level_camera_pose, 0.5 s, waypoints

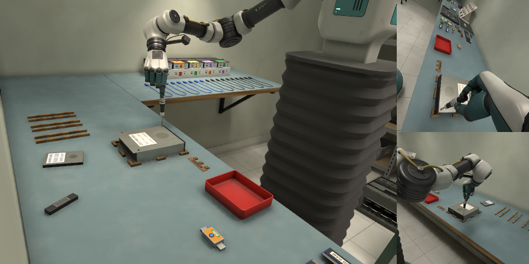R -98 266 916, 4 100 -7, 16 -7 -99, 3, tips 18 34 124, 15 62 125, 7 44 66, -9 41 58, -20 39 54. Base. Camera 1226, 4 40 92, 100 -9 0
R476566479504600493516493401003t500500500i500500500m500500500r500500500l500500500 B500500500

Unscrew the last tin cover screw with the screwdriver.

R475565478506600494537493407000t500510497i502488496l501500500
